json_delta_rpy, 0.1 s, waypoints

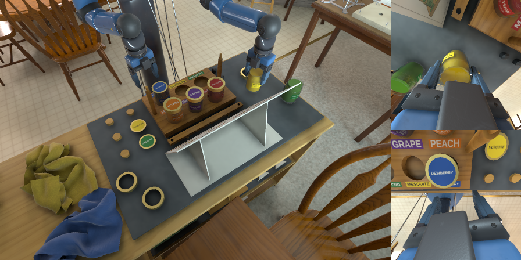R 312 -162 127, 5 1 -100, 17 -99 0, 78. L 528 238 98, 0 0 -100, -97 -22 0, 69. Base. Camera 974 -312 723, -48 26 -84, 53 85 -4

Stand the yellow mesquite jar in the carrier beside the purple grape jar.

{"right": {"position": {"x": -6.4, "y": -21.9, "z": -14.0}, "rotation": {"roll": -0.6, "pitch": 2.6, "yaw": -0.1}}, "left": {"position": {"x": -29.8, "y": -7.9, "z": 12.4}, "rotation": {"roll": 0.0, "pitch": 0.1, "yaw": 0.0}, "grip": 0.63}, "base": {"forward": 0.4, "left": 0.4, "turn_left": 0.0}}
